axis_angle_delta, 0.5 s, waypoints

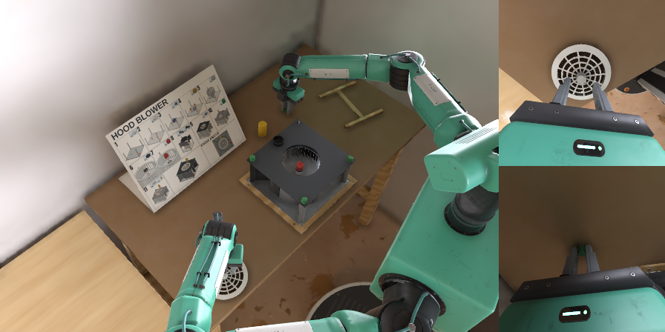R 694 -439 16, 0 0 -100, -98 20 0, 16. L 512 223 58, 0 0 -100, -86 -51 0, 44. Base. Camera 171 607 1277, 32 -48 -81, -84 -55 0

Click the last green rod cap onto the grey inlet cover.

right position: -2.2 2.2 8.8; rotation: -0.75 0.66 0.00 0.1; gripper: 0.0
left position: 0.0 0.0 0.0
base: 0.0 0.0 0.0
